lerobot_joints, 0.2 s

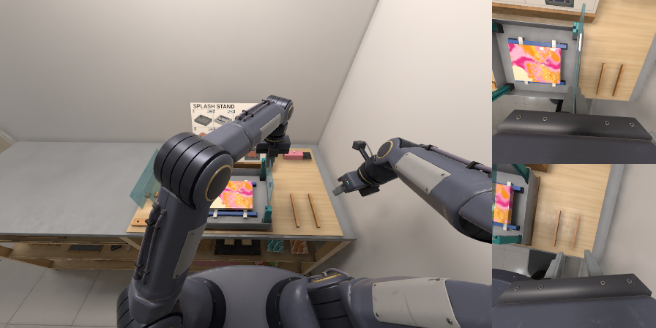R joints -104 14 -128 114 2 54 -41, 366 -330 261, 25 7 -97, 26 -97 0, 40. L joints -53 51 -27 62 4 82 32, 480 -91 272, 0 0 -100, -2 -100 0, 2. Torso joints 577. Base. Head 0 47. Camera 52 -2 730, 68 0 -73, 0 -100 0
{"right_j1.pos": -104.1, "right_j2.pos": 13.6, "right_j3.pos": -127.8, "right_j4.pos": 114.1, "right_j5.pos": 2.4, "right_j6.pos": 54.4, "right_j7.pos": -41.1, "right_grip.pos": 36, "left_j1.pos": -53.2, "left_j2.pos": 51.0, "left_j3.pos": -26.8, "left_j4.pos": 61.7, "left_j5.pos": 3.8, "left_j6.pos": 81.8, "left_j7.pos": 31.6, "left_grip.pos": 2, "t1.pos": 576.7, "forward.pos": 0.0, "left.pos": 0.0, "turn_left.pos": 0.0, "pan.pos": 0.0, "tilt.pos": 47.0}

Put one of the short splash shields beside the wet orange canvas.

{"right_j1.pos": -104.1, "right_j2.pos": 13.6, "right_j3.pos": -127.8, "right_j4.pos": 114.1, "right_j5.pos": 2.4, "right_j6.pos": 54.4, "right_j7.pos": -41.1, "right_grip.pos": 36, "left_j1.pos": -53.1, "left_j2.pos": 51.0, "left_j3.pos": -26.7, "left_j4.pos": 63.1, "left_j5.pos": 3.8, "left_j6.pos": 80.4, "left_j7.pos": 31.5, "left_grip.pos": 0, "t1.pos": 576.8, "forward.pos": -0.1, "left.pos": 0.0, "turn_left.pos": 0.0, "pan.pos": -0.1, "tilt.pos": 47.0}
